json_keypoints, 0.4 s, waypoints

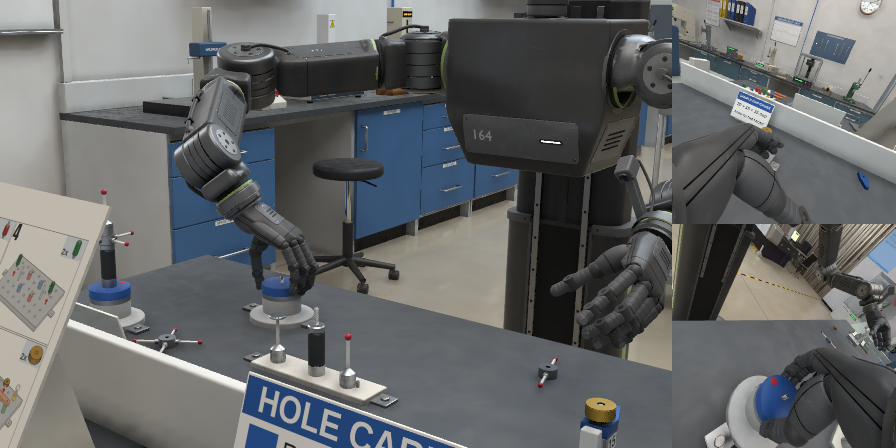R 499 -161 50, 0 0 -100, -44 90 0, 48, tips 13 10 104, 18 70 105, 3 70 105, -11 63 102, -23 66 92. L 548 279 129, 54 -65 -53, -77 -64 0, 81, tips 13 10 103, 18 -89 104, 3 -90 105, -11 -90 102, -24 -88 86. Base. Camera 1348 604 416, -76 -60 -24, -62 79 1
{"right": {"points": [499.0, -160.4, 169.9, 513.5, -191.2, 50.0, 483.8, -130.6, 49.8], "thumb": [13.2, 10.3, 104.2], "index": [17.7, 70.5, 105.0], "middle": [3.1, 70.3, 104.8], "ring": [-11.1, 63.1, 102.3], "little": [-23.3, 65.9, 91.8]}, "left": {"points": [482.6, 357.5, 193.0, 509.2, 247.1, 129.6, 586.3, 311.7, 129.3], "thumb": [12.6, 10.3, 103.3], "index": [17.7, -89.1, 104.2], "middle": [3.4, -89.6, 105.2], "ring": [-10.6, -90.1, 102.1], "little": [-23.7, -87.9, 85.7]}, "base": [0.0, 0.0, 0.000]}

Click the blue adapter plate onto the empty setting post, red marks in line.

{"right": {"points": [498.4, -161.2, 169.6, 510.4, -186.6, 49.7, 485.9, -136.7, 49.5], "thumb": [13.2, 9.1, 104.2], "index": [17.8, 71.5, 105.0], "middle": [2.9, 71.4, 105.0], "ring": [-11.1, 64.2, 102.4], "little": [-23.2, 66.6, 91.8]}, "left": {"points": [481.9, 357.4, 193.5, 508.6, 246.9, 130.1, 585.7, 311.5, 130.0]}, "base": [-0.1, 0.0, 0.000]}
